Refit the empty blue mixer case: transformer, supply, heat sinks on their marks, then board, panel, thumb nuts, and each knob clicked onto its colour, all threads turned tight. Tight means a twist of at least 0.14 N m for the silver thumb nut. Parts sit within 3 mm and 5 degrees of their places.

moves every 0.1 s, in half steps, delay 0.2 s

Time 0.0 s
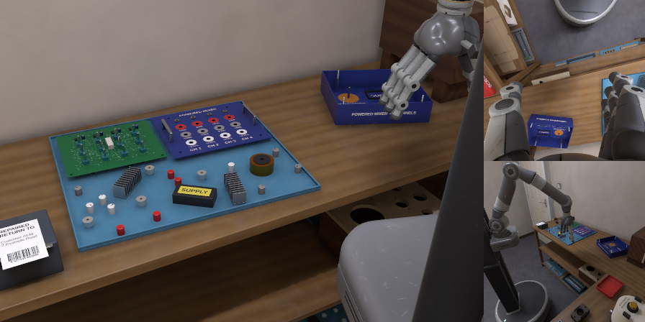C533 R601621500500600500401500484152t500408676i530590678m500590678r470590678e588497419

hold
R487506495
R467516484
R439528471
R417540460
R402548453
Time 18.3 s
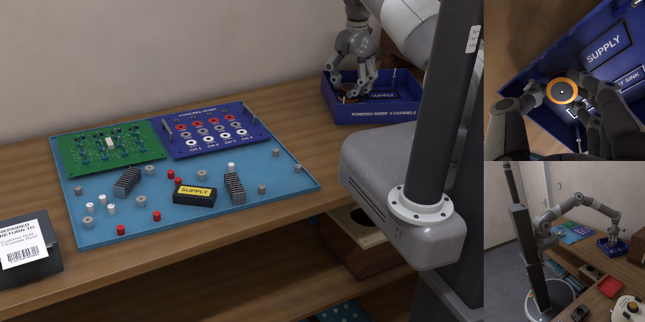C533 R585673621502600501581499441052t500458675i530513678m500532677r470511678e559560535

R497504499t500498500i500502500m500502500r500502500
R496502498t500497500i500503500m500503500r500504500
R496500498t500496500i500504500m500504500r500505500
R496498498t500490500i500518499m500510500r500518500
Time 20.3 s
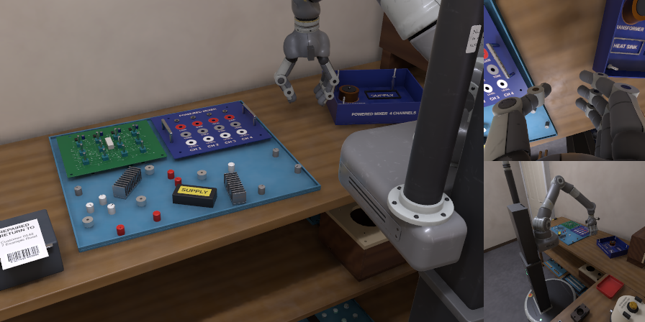C533 R545656575506600503599493512050t500463675i530536678m500536678r470535678e541526498

R416500402499454496500
R416500402499454496500
R416500402501456497500
R416500402501456497500
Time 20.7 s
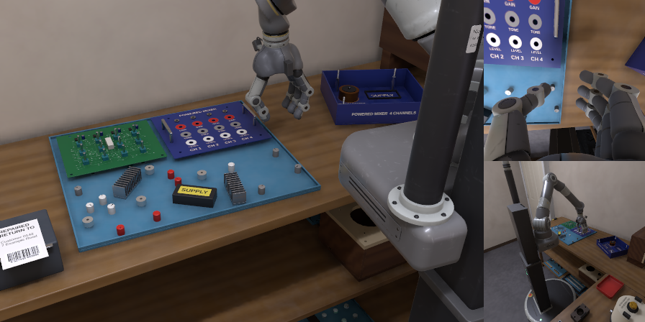C533 R526657553508600506588490546050t500463675i530536678m500536678r470536678e537519482

R418500401501456497500
R416502402501456497500
R416502402501454497500
R416500402499454498500
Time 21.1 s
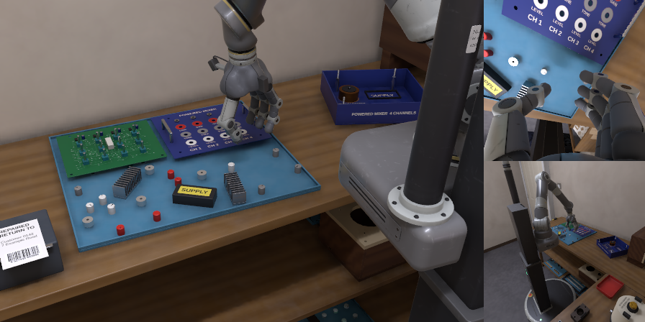C533 R507657531508599509567488573050t500462675i530536678m500536678r470536678e535516468

R417498404502456499500
R419502405502456499500
R429514413502460499500
R443526430500468500500
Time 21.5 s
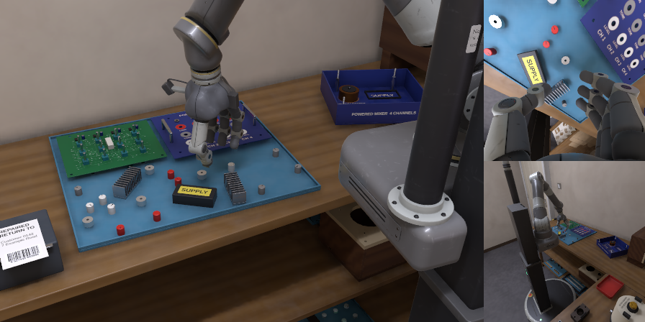C533 R488657509506599513538486592050t500462675i530536678m500536678r470536678e533515456

R466534460500482500500
R485534486500492500500
R498522497498498501500
hold
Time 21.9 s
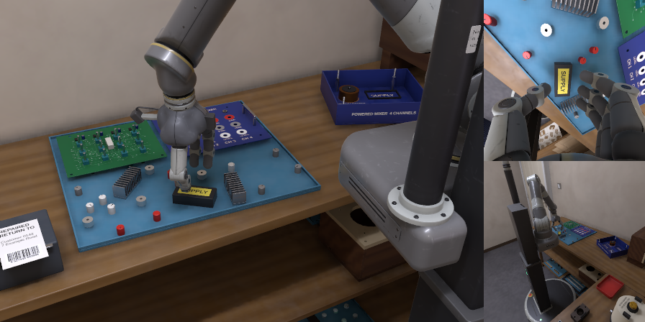C533 R478663497504599515518484597050t500462675i530536678m500536678r470536678e529519449

R503500501
hold
hold
hold
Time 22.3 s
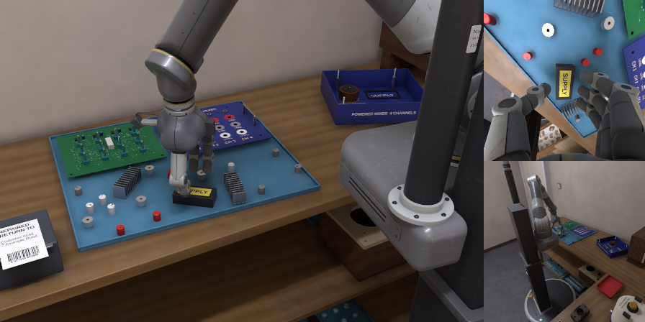C533 R478665497503599514518485597050t500462675i530536678m500536678r470536678e527521450

R505520507501500502500
R506542513
R505548511t500504500i500498500m500498500r500498500
R501538504t500501500
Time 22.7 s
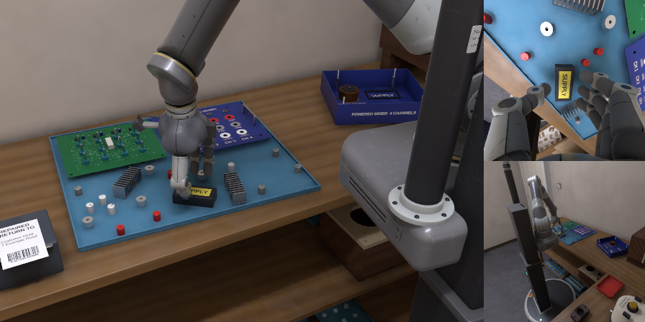C533 R478668497503599515518485597050t500462675i530536678m500536678r470536678e526522450

R500520500t500507499i500496500m500496500r500496500
Rt500500501i500499500m500499500r500499500
hold
Rt500499500i500496500m500497500r500497500
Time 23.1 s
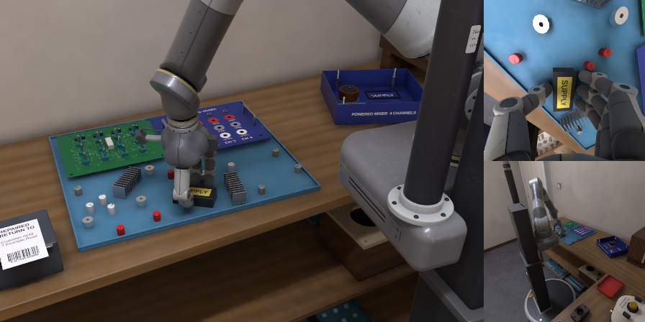C533 R478675498503599515518485597044t500466675i530533678m500533678r470533678e522526452

Rm500496500r500496500
Ri500496500m500496500r500496500
Ri500501500m500496500r500496500
Rt500499500i500501500m500496500r500496500
Rm500501500r500501500
Rt500512498i500493499m500495499r500496499
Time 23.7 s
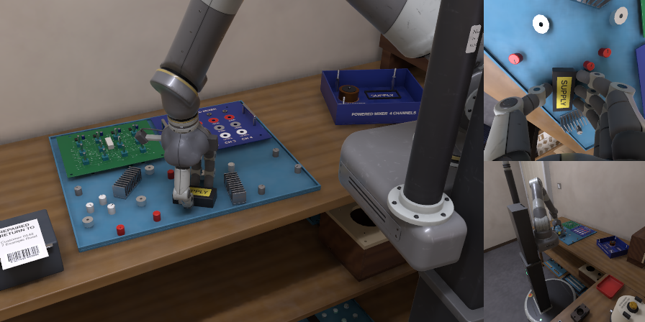C533 R478675499503599515518485597041t500465675i530530678m500529678r470529678e522526452

Rt500525492i500486497m500489497r500489497
Rt500533487i500482495m500482495r500483495
Rm500482494r500483494
Rt500532487i500482494m500481494r500481494
